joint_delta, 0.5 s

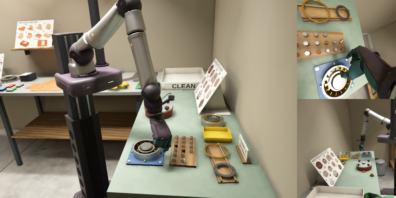R joints -24 56 -11 105 23 5 -2, 489 113 928, -36 -2 -93, 93 -4 -36, 31, tips 15 16 124, 15 81 125, 6 43 75, -9 40 66, -22 39 59. Torso joints 878. Base. Camera 1113 -409 1461, -74 56 -37, 62 78 -6

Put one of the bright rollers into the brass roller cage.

R345551399501615420626474t500515498i501481498m500500499r499500499l500500500 B500500500
